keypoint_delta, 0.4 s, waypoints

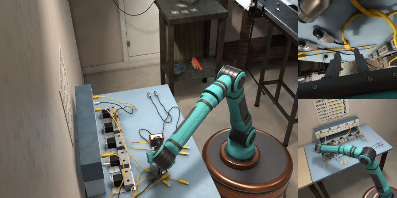R -17 1236 1213, -16 65 74, -98 0 -21, 32. Base. Camera 1283, -2 59 81, 100 4 0

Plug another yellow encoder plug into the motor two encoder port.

R495525529499502500499502500 B500500500
